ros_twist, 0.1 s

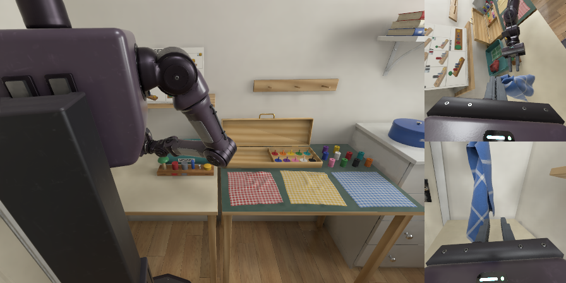R 491 35 1021, 51 86 -1, 85 -49 21, 24. L 475 134 1222, 23 -76 -60, -57 40 -72, 1. Base. Camera -431 -200 1482, 86 -19 -48, -23 -97 -2

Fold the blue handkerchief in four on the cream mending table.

right_twist: {linear: {x: 0.022, y: 0.033, z: 0.002}, angular: {x: 0.00, y: 0.00, z: 0.00}}
right_gripper: {position: 0.024}
left_twist: {linear: {x: 0.000, y: 0.000, z: 0.000}, angular: {x: 0.00, y: 0.00, z: 0.00}}
left_gripper: {position: 0.000}
cmd_vel: {linear: {x: 0.000, y: 0.000}, angular: {z: 0.00}}
